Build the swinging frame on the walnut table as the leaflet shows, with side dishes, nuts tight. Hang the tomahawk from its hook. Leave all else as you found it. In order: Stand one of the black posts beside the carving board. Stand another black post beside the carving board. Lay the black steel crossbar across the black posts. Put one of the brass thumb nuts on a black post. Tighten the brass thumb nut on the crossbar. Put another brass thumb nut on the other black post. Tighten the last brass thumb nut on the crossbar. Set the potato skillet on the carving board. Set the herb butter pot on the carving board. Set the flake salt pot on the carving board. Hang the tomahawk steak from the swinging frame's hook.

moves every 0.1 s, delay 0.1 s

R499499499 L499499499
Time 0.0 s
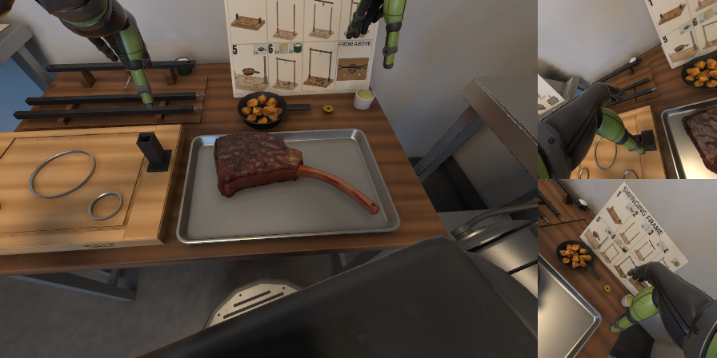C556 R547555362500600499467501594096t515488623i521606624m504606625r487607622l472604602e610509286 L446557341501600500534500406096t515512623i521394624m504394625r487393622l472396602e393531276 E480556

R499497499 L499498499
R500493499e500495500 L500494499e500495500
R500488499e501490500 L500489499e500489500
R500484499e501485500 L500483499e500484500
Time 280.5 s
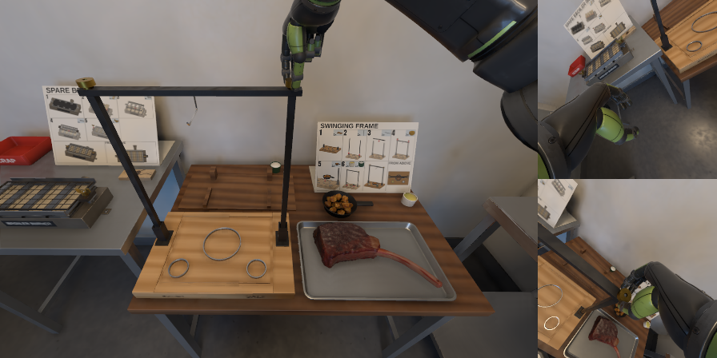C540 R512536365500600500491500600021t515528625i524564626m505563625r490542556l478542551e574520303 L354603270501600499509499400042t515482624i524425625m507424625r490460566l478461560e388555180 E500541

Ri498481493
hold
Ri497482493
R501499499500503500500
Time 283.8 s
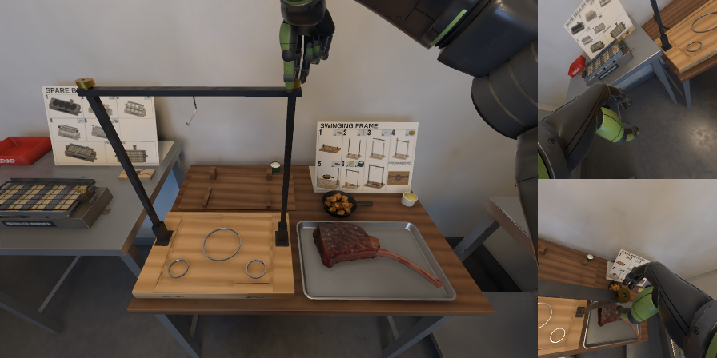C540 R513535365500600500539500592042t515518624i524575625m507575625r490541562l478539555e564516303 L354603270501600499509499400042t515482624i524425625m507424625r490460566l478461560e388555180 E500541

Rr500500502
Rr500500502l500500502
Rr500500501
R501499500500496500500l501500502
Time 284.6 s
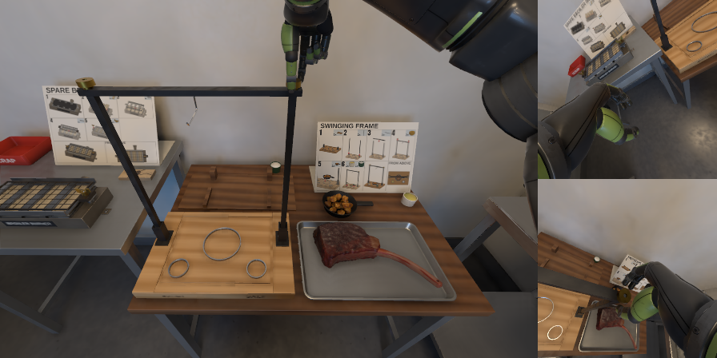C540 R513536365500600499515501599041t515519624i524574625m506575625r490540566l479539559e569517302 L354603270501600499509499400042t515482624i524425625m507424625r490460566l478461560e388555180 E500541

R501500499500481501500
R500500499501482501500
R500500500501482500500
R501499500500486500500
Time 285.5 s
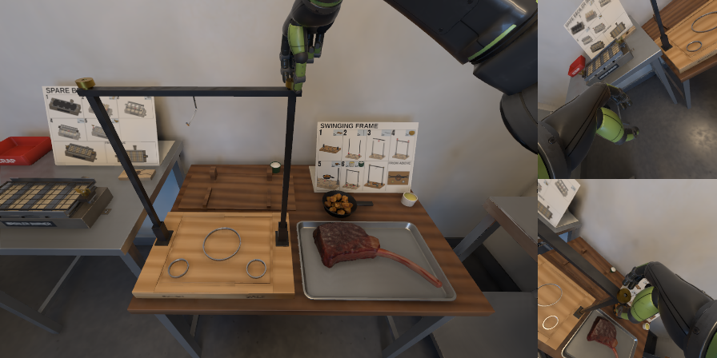C540 R512536365500600500485500599041t515519624i524574625m506575625r490540566l479539559e575521303 L354603270501600499509499400042t515482624i524425625m507424625r490460566l478461560e388555180 E500541

hold
Rt500511500i500488500m500487500
Rt500497500i499500500m500497500
Rt501513496i498495498m499495497r500500499l500500499
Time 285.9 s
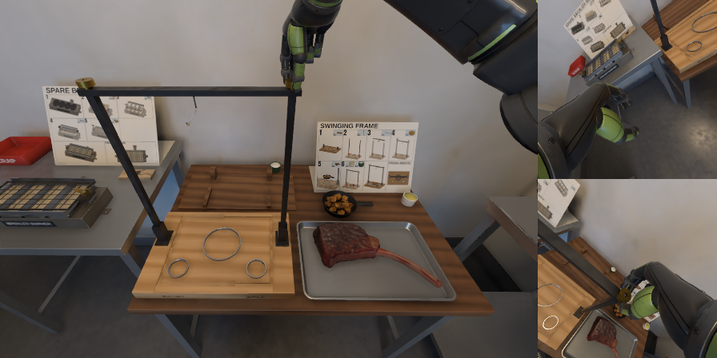C540 R512536365500600500485500599024t515525625i524565626m507564626r490540566l479539559e575521303 L354603270501600499509499400042t515482624i524425625m507424625r490460566l478461560e388555180 E500541

Rt502527490i498489496m499490494r500500497l500500498
Rt504537484i498483494m499485492l500500497
Rt504534486r500500497
Rt504534486i497482494m499483493r500500497l501501498
Rr500500497l501501498
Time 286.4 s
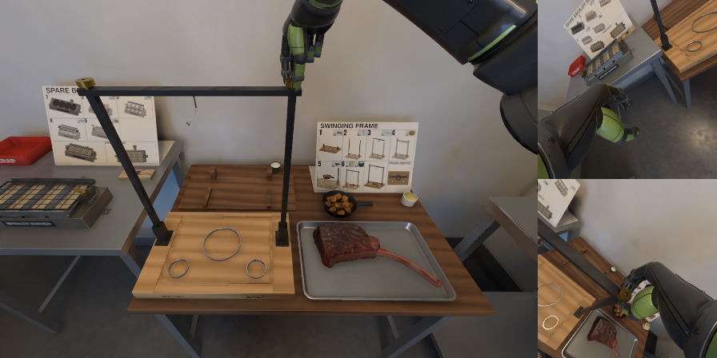C540 R512536365500600500485500599021t515529624i524565625m506564625r490540563l479539556e575521303 L354603270501600499509499400042t515482624i524425625m507424625r490460566l478461560e388555180 E500541

Rr500500497l501501498
hold
Rr500501497l500500498
R501499499500502500500
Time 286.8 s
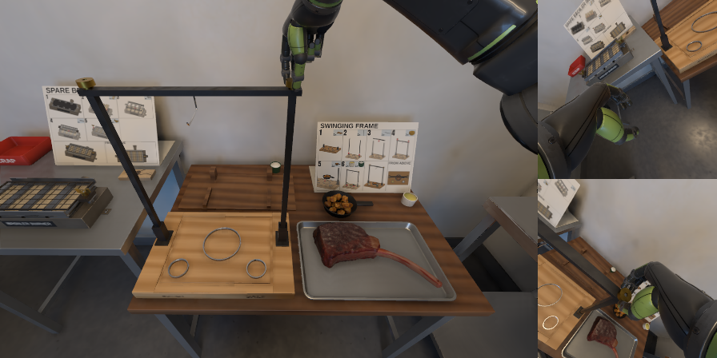C540 R512536365500600500485500599020t515529624i524565625m504563625r490540559l479540553e575521303 L354603270501600499509499400042t515482624i524425625m507424625r490460566l478461560e388555180 E500541

R501499499500506500500
R501499499500510500500r500501498l500501498
R502499500500511500500
R502499500500511500500
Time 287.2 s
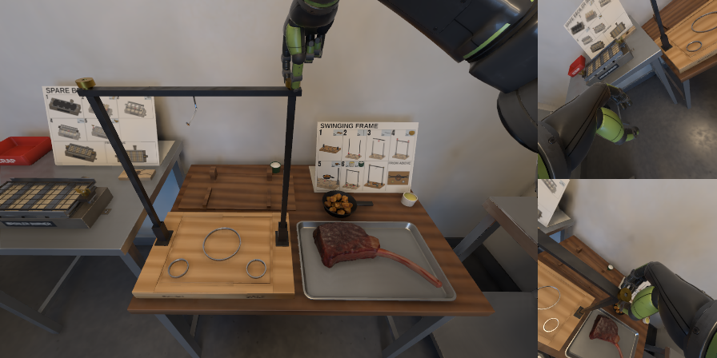C540 R512536365500600500497500600020t515529624i524565625m504563625r490542557l479541551e573520303 L354603270501600499509499400042t515482624i524425625m507424625r490460566l478461560e388555180 E500541

R502499499500511501500t503534485r499501499l500501500e493493498
R502499499500510501500
R502499499500510500500
R502499499500508500500
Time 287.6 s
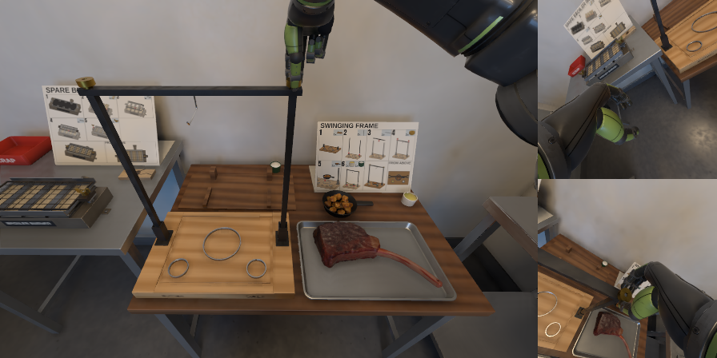C540 R512536365500600500512500599020t514529624i524564625m504563625r490542556l478542551e570517303 L354602270501600499509499400042t515482624i524425625m507424625r490460566l478461560e388555180 E500541

R502499499500504500500
hold
hold
hold
R502499499499505500500
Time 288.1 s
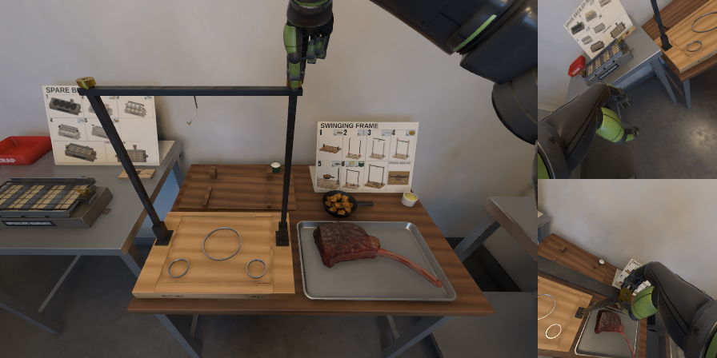C540 R513536365500600500515500599020t514529624i524565625m504563625r490542556l478542551e570517302 L354602270501600499509499400042t515482624i524425625m507424625r490460566l478461560e388555180 E500541

R502499499499509500500
R502499500500511500500
R502499500500511500500
R502499499500511500500
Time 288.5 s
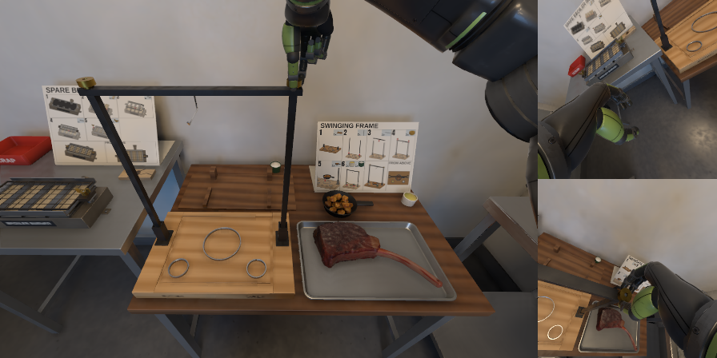C540 R513536365500600500528500596020t514529624i524564625m504563625r490542556l478542551e566516303 L354603270501600499509499400042t515482624i524425625m507424625r490460566l478461560e388555180 E500541

R503499499500510500500
R502499499500506500500
R502499499
hold
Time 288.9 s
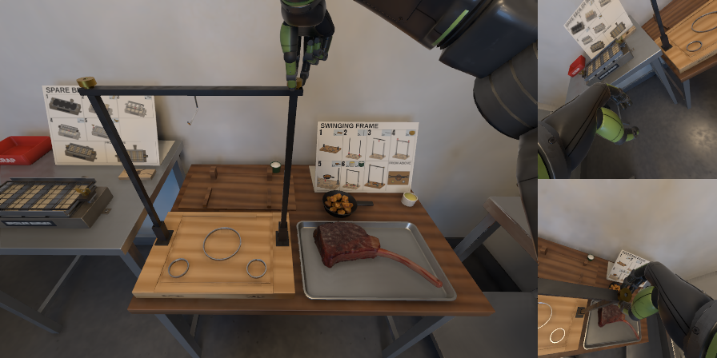C540 R513536365500600500538500592020t514529624i524564625m504563625r490542556l478542551e564516303 L354603270501600499509499400042t515482624i524425625m507424625r490460566l478461560e388555180 E500541

hold
Rt502518494i498491497m501491496
Rt499500500i500499500m500499500
R502498499t500498500i500502500m500502500
Rt500497500i500504500m499504500
Rt500492500i500510500m500511500r500499502l500499501
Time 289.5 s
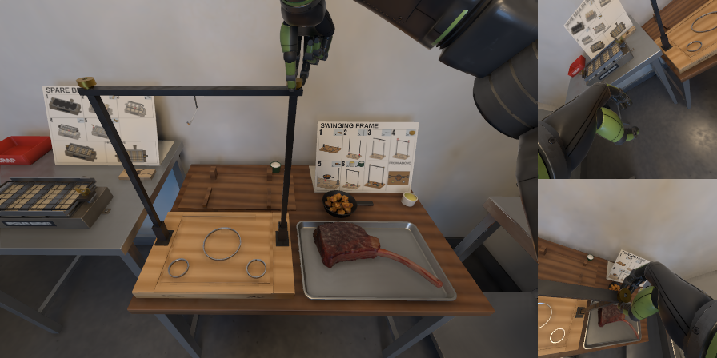C540 R513536365500600500538500592025t514525624i524566625m505565625r490542556l478542551e564515303 L354602270501600499509499400042t515482624i524425625m507424625r490460566l478461560e388555180 E500541

Rt501492500i500511500m501509500r501497503l501498505
Rt501495500i500505500r500498506l500499503
Rt501499500r500499504l501498505
Rt500501500r500500503l500499504
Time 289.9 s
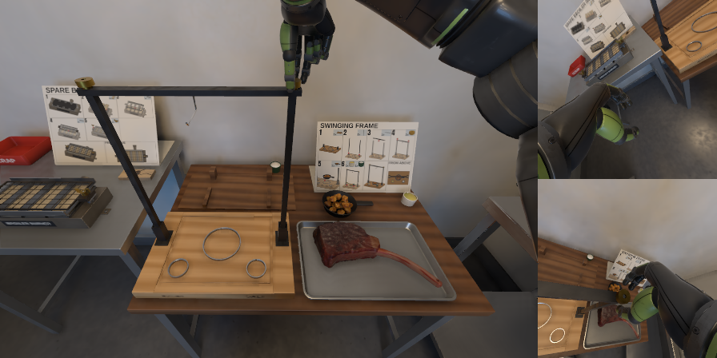C540 R513535365500600500538500592042t515518624i524576625m505574625r490540561l478541555e564515303 L354602270501600499509499400042t515482624i524425625m507424625r490460566l478461560e388555180 E500541

Rm501500500r500500502
Rr500500502
Rr500500502l501500501
Rr500500502l501500501
R502499499500496500500r500500502
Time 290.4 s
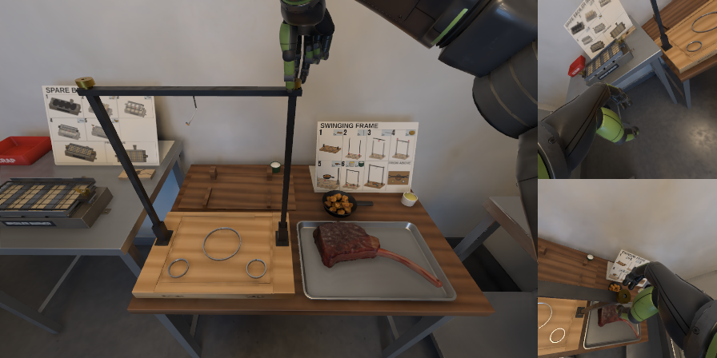C540 R513535365500600500538500592040t515519624i524575625m506574625r490540564l479539559e564515303 L354602270501600499509499400042t515482624i524425625m507424625r490460566l478461560e388555180 E500541

R502499499500488500500
R501499499500483500500
R501500499500481500500
R501500499500481501500e515504499
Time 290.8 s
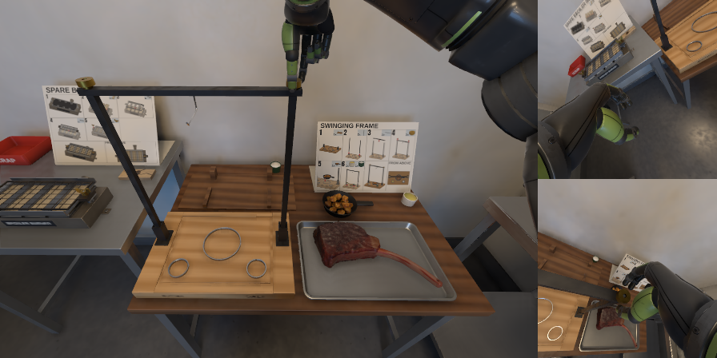C540 R513536365500600499517500598040t515519624i524575625m506574625r490540566l479539559e569517303 L354602270501600499509499400042t515482624i524425625m507424625r490460566l478461560e388555180 E500541

R501499499500480501500
R501498499500481500500
R501499499500481500500
R501500499500481500500
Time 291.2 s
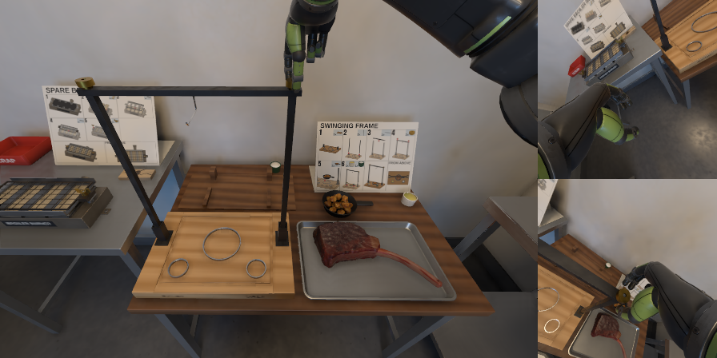C540 R513535365500600499492501600040t515519624i524575625m506574625r490540566l479539559e574520303 L354602270501600499509499400042t515482624i524425625m507424625r490460566l478461560e388555180 E500541

R502500500501481500500
R501499499500481501500
R501499499500481501500
R501499499500481500500
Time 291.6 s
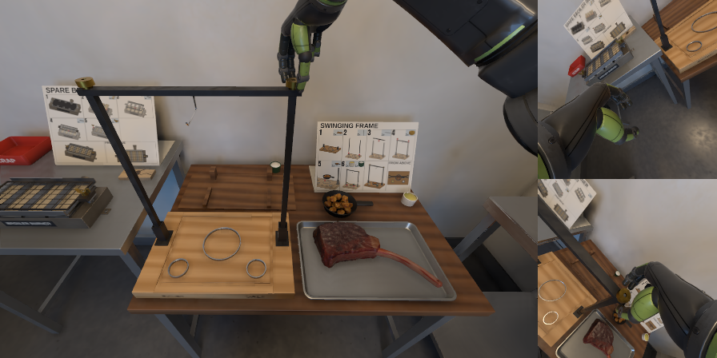C540 R512536364500600499464501593040t515519624i524575625m506574625r490540566l479539559e577524304 L354602270501600499509499400042t515482624i524425625m507424625r490460566l478461560e388555180 E500541

R501500499500481500500
R501499499500485500500
hold
hold
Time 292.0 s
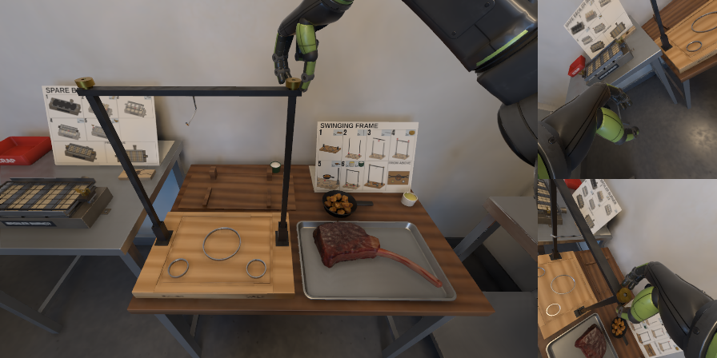C540 R512536364500600499443501582040t515519624i524575625m506574625r490540566l479539559e577526304 L354602270501600499509499400042t515482624i524425625m507424625r490460566l478461560e388555180 E500541

hold
Rt500511500i500488500m500488500
hold
Rt500511500i500487500m500488500
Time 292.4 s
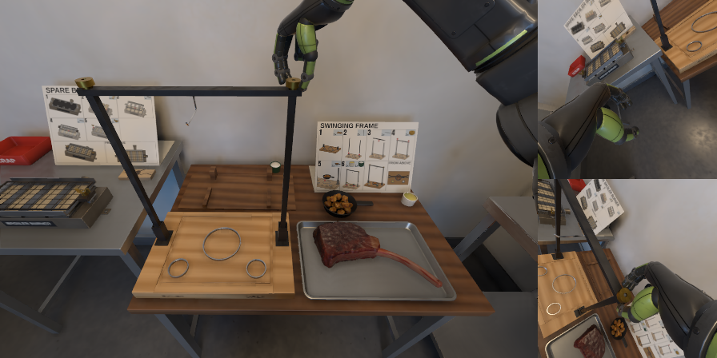C540 R512536364500600499443500582025t515526624i524566626m506566626r490540566l479539559e578526305 L354602270501600499509499400042t515482624i524425625m507424625r490460566l478461560e388555180 E500541

Rt500499500i500498500m500499500
Rt501513496i499494498m500494497r500501499l500500499
Rt503527490i497488495m499489494r500500497l500500497
Rt504536485i497482493m499484492
Rr500500497
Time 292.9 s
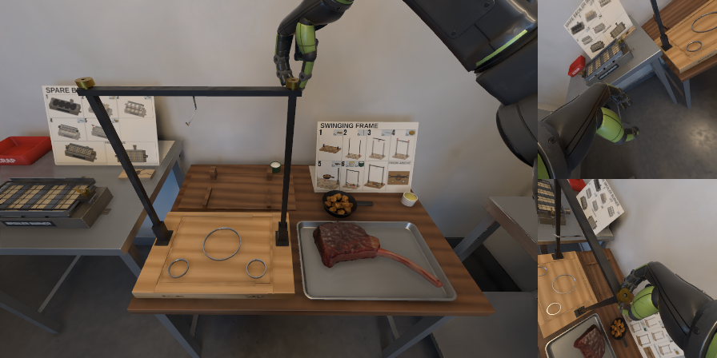C540 R512536364500600499443501582021t515528624i524565625m506564625r490540564l479539557e578526304 L354602270501600499509499400042t515482624i524425625m507424625r490460566l478461560e388555180 E500541

Rt505535485i497481493m499483492r500500497l501501498
Rl501501498
Rr500500497l501501498
Rl500500498
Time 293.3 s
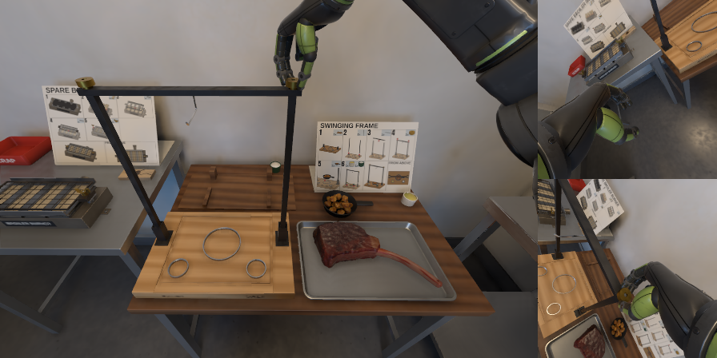C540 R512536364500600499443500582021t515529624i524564625m505563625r490540560l479540554e578526304 L354602270501600499509499400042t515482624i524425625m507424625r490460566l478461560e388555180 E500541

Rr500501497l500500498
R501499499500502500500
R502499499500506500500l500501498
R502499499500509500500e501493497
R502499499500511500500r499501499
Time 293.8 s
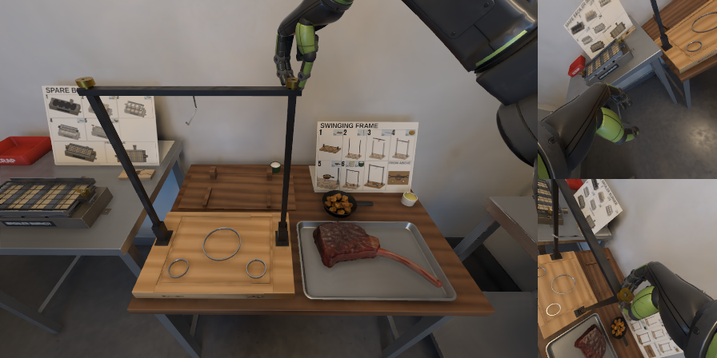C540 R512536364500600499448500585021t515529624i524565625m505563625r490541557l479541552e578525304 L354603270501600499509499400042t515482624i524425625m507424625r490460566l478461560e388555180 E500541

R502499499500511500500
R502499499500511500500
R501499499500511500500i497480493r500501499
R502499500500510500500
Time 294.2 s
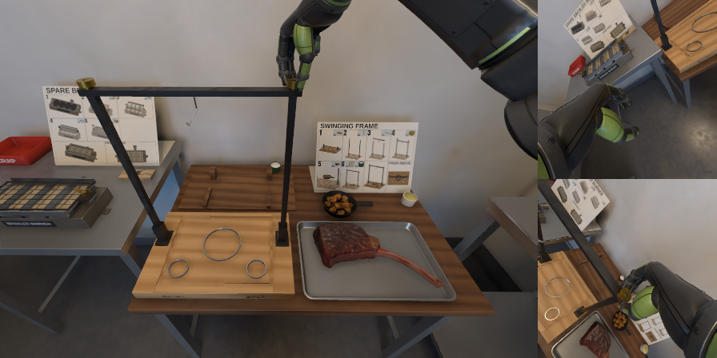C540 R513536364500600499462500593021t515529624i524565625m505563625r490542557l478541551e577523303 L354603270501600499509499400042t515482624i524425625m507424625r490460566l478461560e388555180 E500541

R502499499500508500500
hold
hold
hold
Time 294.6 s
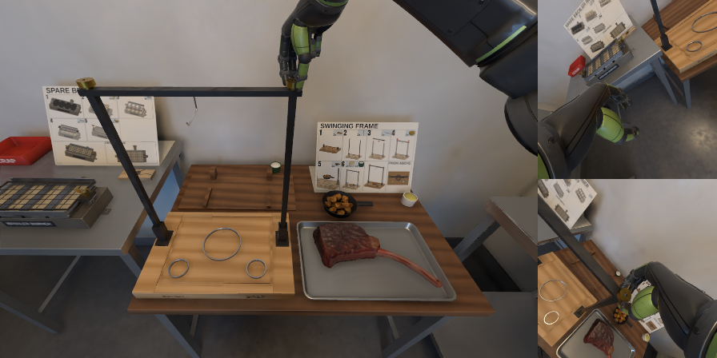C540 R513536364500600500471500596020t514529624i525564626m505563625r490542556l478541551e577522303 L354603270501600499509499400042t515482624i524425625m507424625r490460566l478461560e388555180 E500541

R502499500500505500500
R502499500500509500500
R502499499500510500500
R502499499500511500500
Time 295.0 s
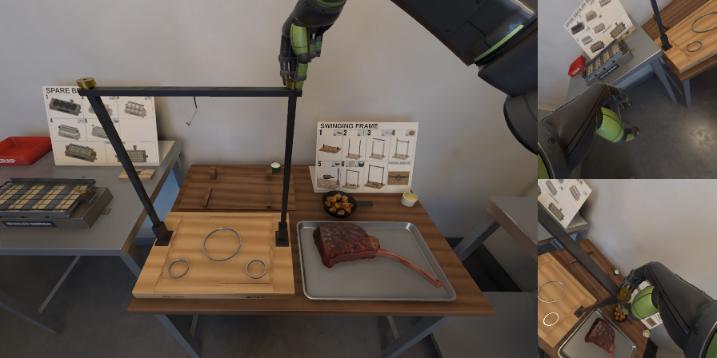C540 R513536365500600499479500598020t514529624i525564626m505563625r490542556l478541551e576521303 L354603270501600499509499400042t515482624i524425625m507424625r490460566l478461560e388555180 E500541

R502499499500511500500
R502499499500511500500
R502499499500511500500
R503499499500510500500
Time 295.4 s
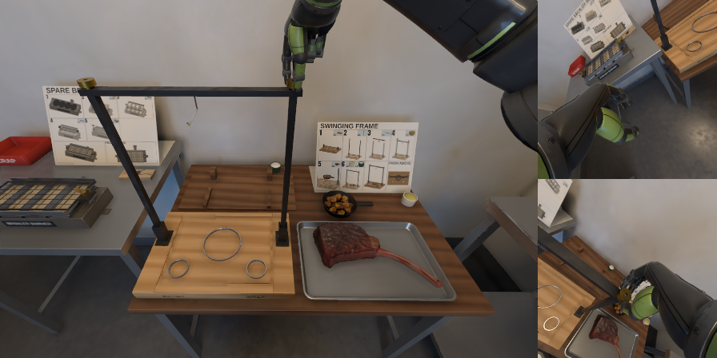C540 R513536365500600500494500600020t513529624i525564625m505564625r490542556l478541551e573520303 L354603270501600499509499400042t515482624i524425625m507424625r490460566l478461560e388555180 E500541

R503499500500506500500
hold
hold
hold
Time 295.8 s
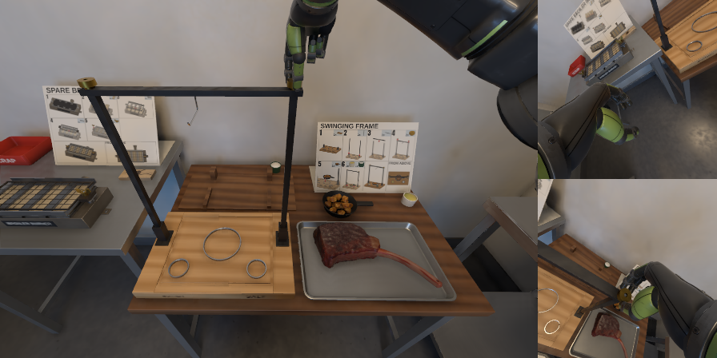C540 R513536365500600500502500600020t513529624i525564625m505564625r490542556l478541551e573519303 L354603270501600499509499400042t515482624i524425625m507424625r490460566l478461560e388555180 E500541

R502499499500505500500
R502499499500509500500t508534485i495480492r500501499
R502499499500511500500
R503499499500511500500
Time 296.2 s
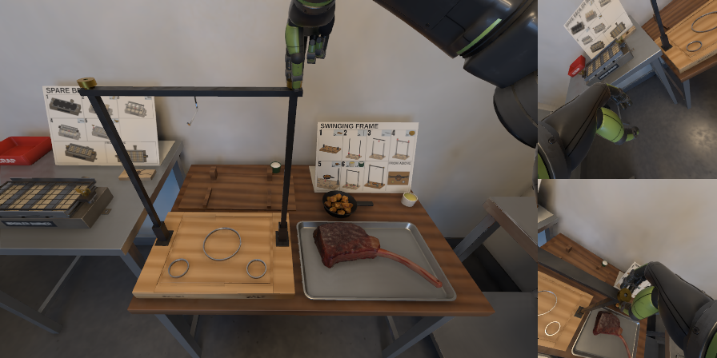C540 R513536365500600500512500599021t513528624i524564625m505563625r490543556l478541551e571518303 L354603270501600499509499400042t515482624i524425625m507424625r490460566l478461560e388555180 E500541

R503499499500511500500e492494498
R504499499500511500500
R504499499500511500500
R504499500500511500500
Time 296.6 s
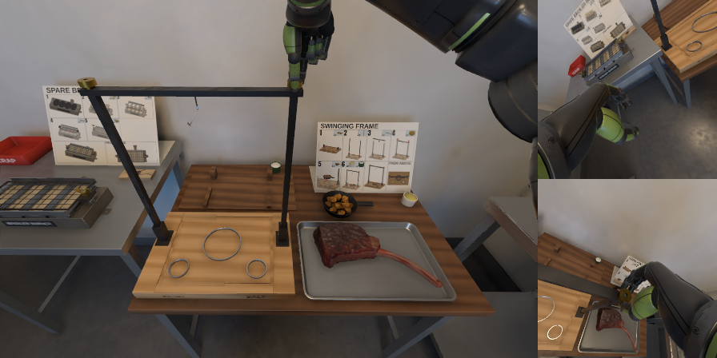C540 R513536365500600500527500596021t512528624i523564625m505563625r490543556l478541551e568516302 L355603270501600499509499400042t515482624i524425625m507424625r490460566l478461560e388555180 E500541

R503499499500507500500
R502499499t509535485m500486494
hold
hold
R502500499500505500500
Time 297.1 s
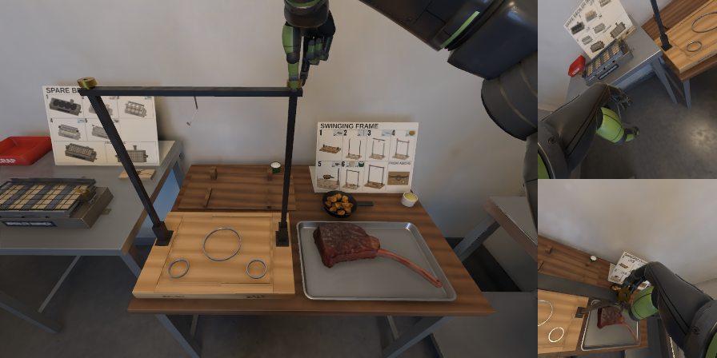C540 R513536365500600500532500595020t513528624i523564625m505561625r490543556l478541551e566516302 L354603270501600499509499400042t515482624i524425625m507424625r490460566l478461560e388555180 E500541

R502500499500508500500
R502499499500506500500
R502499499500503500500
hold
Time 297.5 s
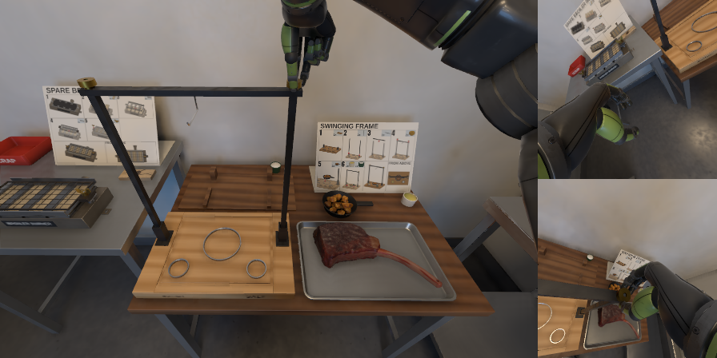C540 R513536365500600500539500592020t512528624i523564625m505561625r490543556l478541551e565515303 L354603270501600499509499400042t515482624i524425625m507424625r490460566l478461560e388555180 E500541

hold
Rt506519494i498489496m500493497
Rt499500500i500499500m500499500
Rt500498500i500502500m500502500
Rt500496500i500504500m500504500
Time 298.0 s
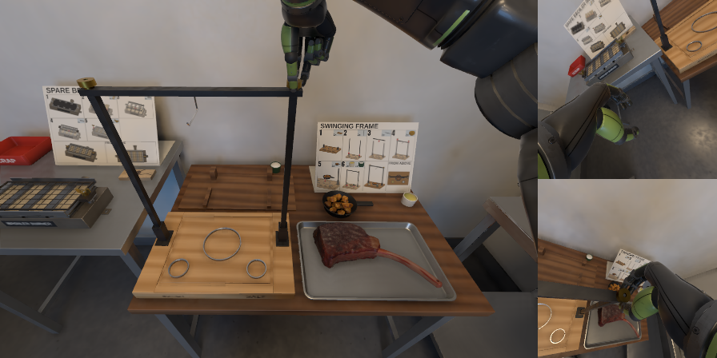C540 R513536365500600500540500592024t512525624i524566626m505563625r490543556l478541551e564515303 L354603270501600499509499400042t515482624i524425625m507424625r490460566l478461560e388555180 E500541

R502499500t501492500i500511500m500512500r500499502l500499502
Rt502492500i500510500r500497503l500499504
Rt502495500i500505500m501508500r500498506l500499503
Rt502499500r500499504l501499505
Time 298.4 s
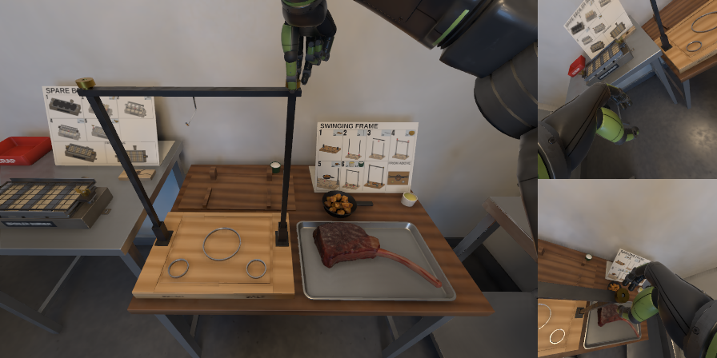C540 R513536365500600500540500592042t514518624i524575626m505574625r490540559l478540554e564515302 L354603270501600499509499400042t515482624i524425625m507424625r490460566l478461560e388555180 E500541

Rt501501500
Rr500500502l501499504
Rr500500502l500500502
Rr500500502
Rr500500502l500500501
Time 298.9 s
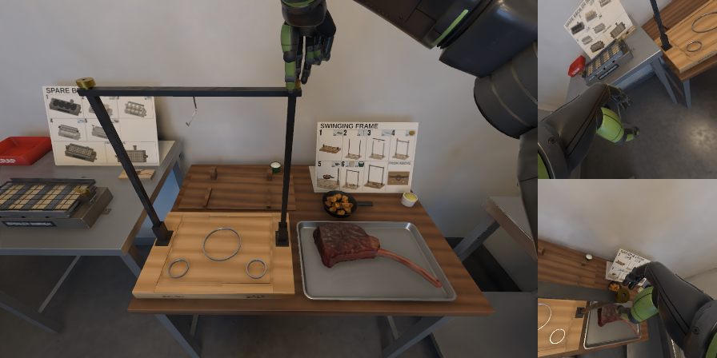C540 R513536365500600500540500592041t515519624i524575626m506575625r490540564l479539559e564515302 L354603270501600499509499400042t515482624i524425625m507424625r490460566l478461560e388555180 E500541

R501499499500496500500r500500502
R501499499500489500500r500500502
R501499499500484500500
R501499499500482500500
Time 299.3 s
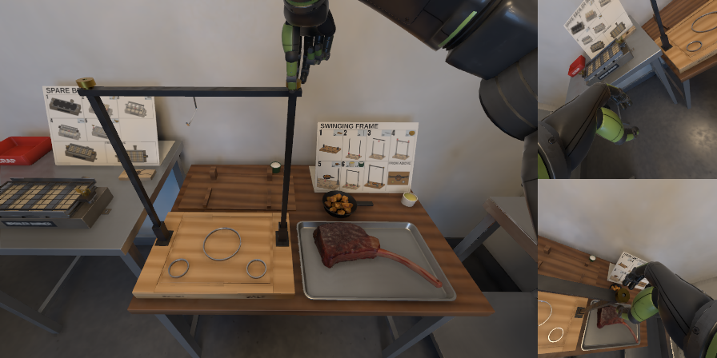C540 R513536365500600500527500596041t515519624i524575626m506575625r490540566l479539560e567516303 L354603270501600499509499400042t515482624i524425625m507424625r490460566l478461560e388555180 E500541

R501500499500482500500
R500500499500482500500e512503499
R500499499500482500500
R500499499500482500500
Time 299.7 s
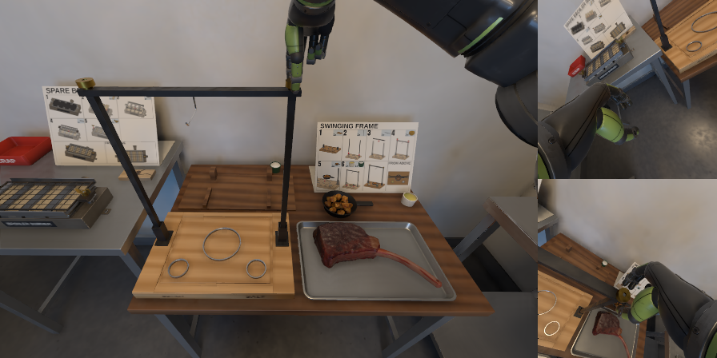C540 R513536365500600500500500600041t515519624i524575626m506575625r490540566l479539560e572518302 L354603270501600499509499400042t515482624i524425625m507424625r490460566l478461560e388555180 E500541

R501500499500483500500
R501500499500483501500
R501499500500482501500
R500499499500482500500
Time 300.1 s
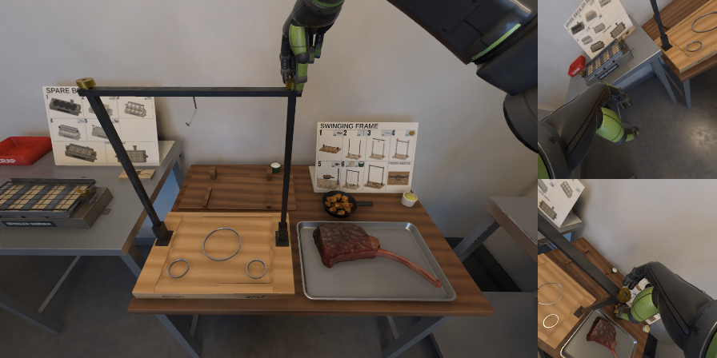C540 R512536365500600500474500597041t515519624i524575626m506575625r490540566l479539560e576522303 L354603270501600499509499400042t515482624i524425625m507424625r490460566l478461560e388555180 E500541

R501499499500487500500
R501499499500494500500
R501499499500498500500
hold
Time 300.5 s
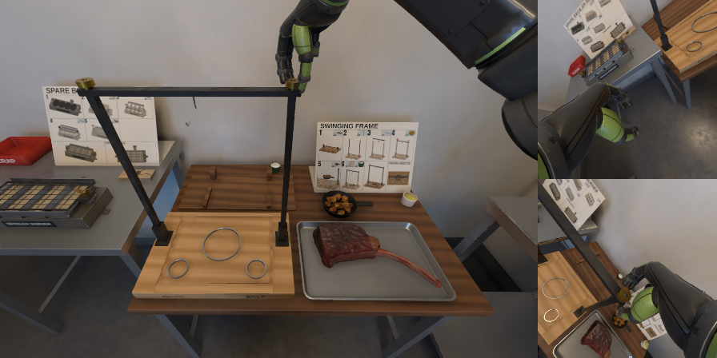C540 R512536365500600500462501593041t515519624i524575626m506575625r490540566l479539560e577523304 L354603270501600499509499400042t515482624i524425625m507424625r490460566l478461560e388555180 E500541

hold
Rt500511500i500487499m500489500
Ri500487499
Rt500511500i500488500m500488500
Rt501500500i500501500m500495500
